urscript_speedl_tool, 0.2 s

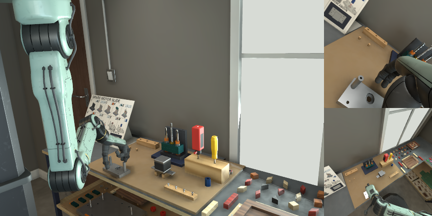R -254 575 1209, 1 100 0, 68 -1 74, 78, tips 19 8 149, 30 105 150, 8 105 150, -13 48 80. Base. Camera 641, -1 26 97, 100 6 0

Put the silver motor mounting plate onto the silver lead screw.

speedl(in_tool([0.002, -0.003, 0.002, 0.01, 0.00, -0.01]), a=5)
rq_move(82)
set_thumb([0.000, 0.000, 0.000])
set_index([0.000, 0.000, 0.000])
set_middle([0.000, 0.000, 0.000])
set_ring([0.000, 0.000, 0.000])
set_base([0.000, 0.000, 0.00])
